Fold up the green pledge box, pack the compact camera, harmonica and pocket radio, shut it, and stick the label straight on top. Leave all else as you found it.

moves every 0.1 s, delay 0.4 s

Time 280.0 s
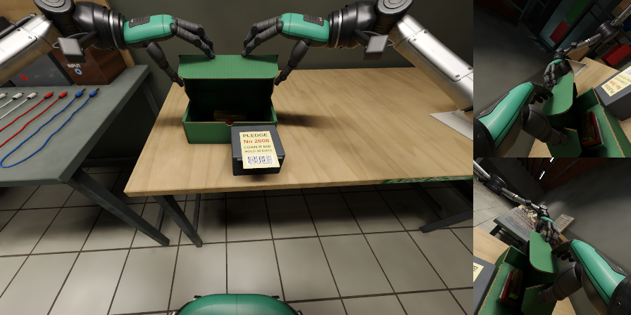C550 R520536349444579523420441509086t515496624i521597626m504597625r487598622l473595607e607541271 L481536349557579524420560491087t515504624i521403626m504402625r487403622l472403606e398537268 E500530

R502510490503498500500 L500513491503502501500t500494501i499501500r500504499l500502501
R503516486505497499500 L499518486504503501500t500492501i499502501m500502500
R503519485506497499500e512508488 L498521485504503502500r500502500
R504520487505497499500e511507487 L497522487504502502500t500496501i499504501m500504500e490505487
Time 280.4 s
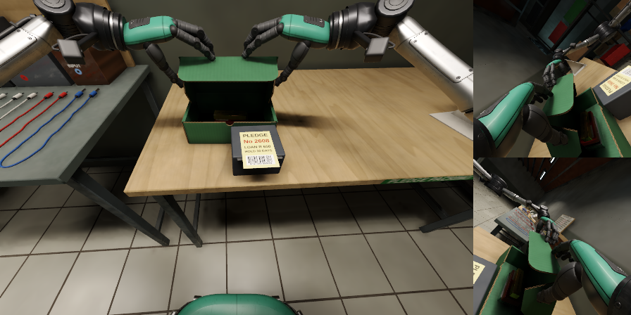C550 R521536349444579523420441508086t515496624i521597626m504597625r487598622l473595607e607541271 L481536348557579524420560492087t515504624i522403626m504402626r487403622l472403606e398537267 E500530

R504521488504497499500e510508488 L497523488504502502500t500497500i499504500m500503500e491504487
R503516491i500498500 L497519491t500497500m500504500r500496500l500498499
R501510495 L498512496t500496500i499505500l500497498
Ri500497500 Lm501504500r500503500l500502501
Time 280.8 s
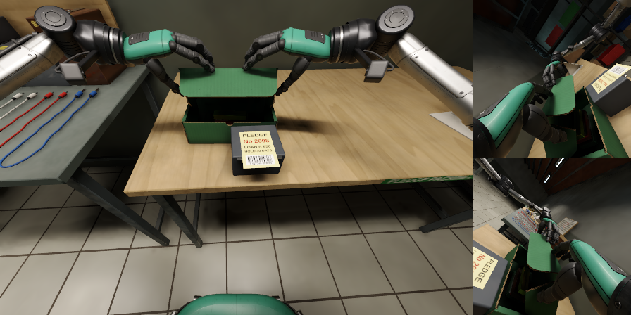C550 R521542344443578526419441501087t515496624i521598625m504597625r487598622l473595607e611545267 L480542343557578526420560498082t515498625i522402626m504400625r487406621l472405607e394540263 E500530

Ri499498500 Lt500499500
Lt500501499i499503500r500505500
Ri499498501 L499501501500500500500t500503499i499502500
Lt500505499i499501500m500501500r500494500l500495498
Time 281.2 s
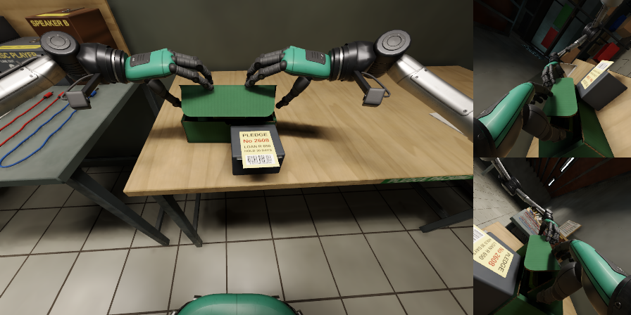C550 R522548340443578528419442497086t515496624i521598625m504597625r487598622l473595607e614547263 L479548339557577528419559503078t515496625i522403626m503402625r487403621l473405607e391542259 E500530

R499500502 Lt500505500
Lt500504500
hold
Lt500501500i500501500
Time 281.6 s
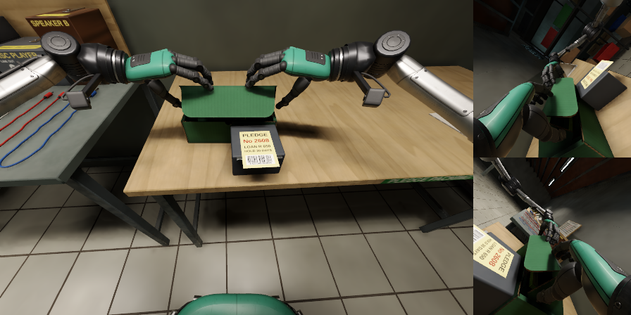C550 R522548340443578527419442497086t515496624i521597625m504597625r487598622l473595607e614547263 L479549339557577528419559503078t515496625i522403625m504402625r488408621l472407608e391542259 E500530

Ri499499500 Lt500501500
L499500501499500500500
L495497503493500499500t500502500i499500500m501501500r500499500l500499500
L492495506486500498500t500503500i499499501m501499500r500498500l500498499
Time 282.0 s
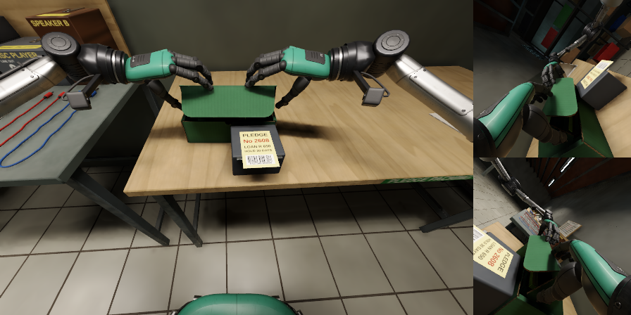C550 R522548340443578527419442497086t515496624i521597626m504597625r487598622l473595607e613547263 L479549339557577528419559503084t515501625i521403625m503402625r487402621l472402606e391542259 E500530

Ri500499500 L491493511484501498500t500504500i499498501r500497500
L492493517485501499500m500498500
L498494528490502502500r500499500
L504496536496503505500
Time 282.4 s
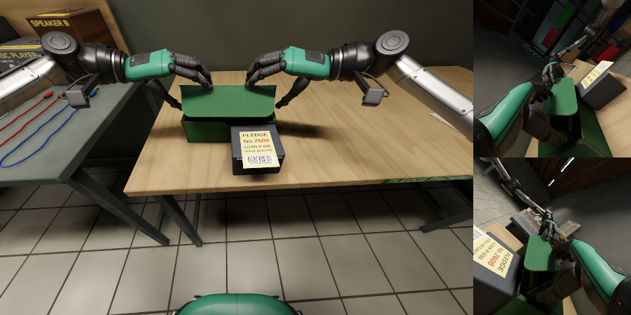C550 R522548340443578527419442497086t515496624i521597625m504597625r487598622l473595607e613547263 L478548340558578525419559500086t515503625i522402625m503402625r487402621l472402606e391542260 E500530

L509504534499503508500e536485532
L511511525500502510500
L511515515500501510500
L510516506500500509500
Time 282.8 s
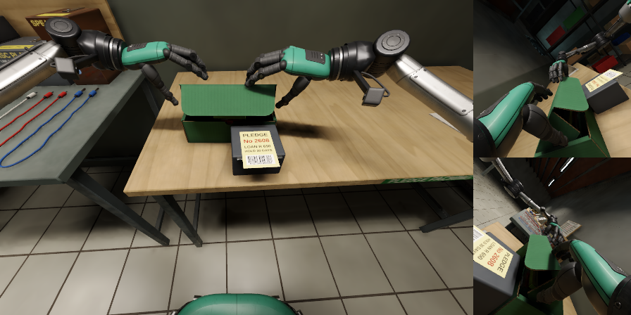C550 R522548340443578527419442497086t515496624i521598625m504597625r487598622l473595607e614547263 L476546347559581507420559490091t515507624i521400626m504400625r487399621l472401605e399540268 E500530

Ri500497501 L505510502500500506500
L502503500
hold
hold
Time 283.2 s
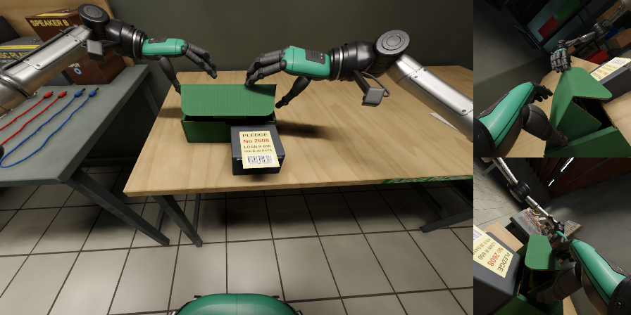C550 R522548340443577527419442497086t515496624i521598625m504597625r487598622l473595607e613547263 L479550357548587504413549492091t515507624i521400626m504400625r487399621l472401605e412535279 E500530

L499501500
L500506500500500501500
L501511500500500502500
L502513500
